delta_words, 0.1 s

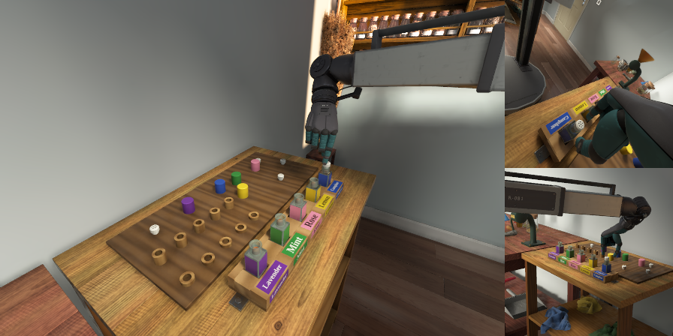R 187 256 560, -1 100 -2, -23 -2 -97, 17, tips 15 22 122, 15 73 123, 7 33 76, -8 29 71, -18 31 63. Camera 367, -1 46 89, 100 2 0

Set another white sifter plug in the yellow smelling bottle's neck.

R left 15 up 5 away 29 cw 8 open 3t500499500i500501500m500501506r500501504l500501503
